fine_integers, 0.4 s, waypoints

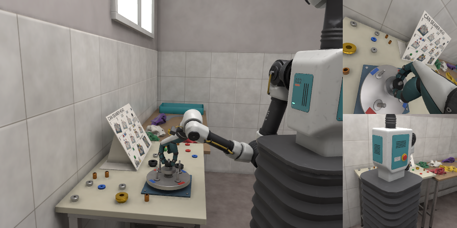R 419 -334 957, 0 1 -100, 69 -72 -1, 30, tips 14 24 124, 24 68 125, 6 70 125, -10 42 56, -22 42 51. Base. Camera 569 703 1379, -15 -97 -20, -99 15 2
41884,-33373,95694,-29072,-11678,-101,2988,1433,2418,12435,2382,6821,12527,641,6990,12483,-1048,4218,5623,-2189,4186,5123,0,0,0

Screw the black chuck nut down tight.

41634,-33673,96471,-21916,-22492,-54,4294,1377,1766,12379,2404,7555,12541,643,7543,12482,-1048,4218,5923,-2089,3986,5423,29,38,5
